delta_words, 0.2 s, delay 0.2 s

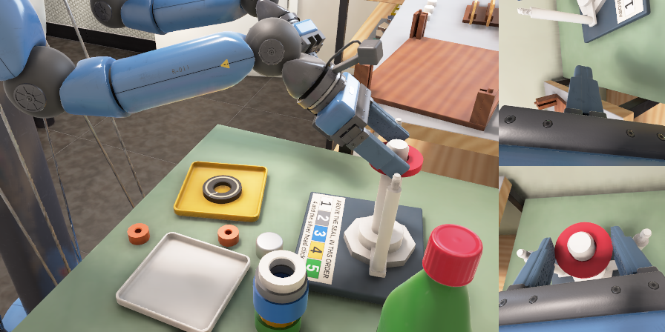R 200 378 564, 77 60 -20, -25 0 -97, 72. L 137 398 794, 54 56 -62, -37 83 42, 0. Base. Camera 1418, -1 58 81, 100 1 0

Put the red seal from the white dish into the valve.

R down 76 tipaway 0 close 5 L right 0 B500500500
